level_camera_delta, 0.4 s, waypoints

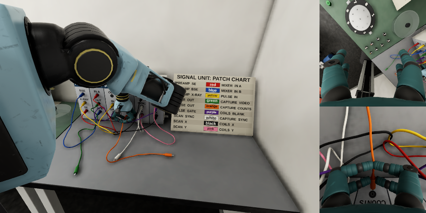R -168 477 688, 0 100 -1, -100 0 8, 0, tips 19 -5 107, 19 6 108, -19 11 107, -19 -11 107. L -661 158 548, 0 100 0, 69 0 73, 112, tips 19 66 131, 19 -66 131, -19 -66 131, -19 66 131. Base. Camera 520, 1 48 88, 100 -3 0

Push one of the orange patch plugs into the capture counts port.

R501501511501501499500t500510491i500485486m500485488r500515489 L500500500 B500500500
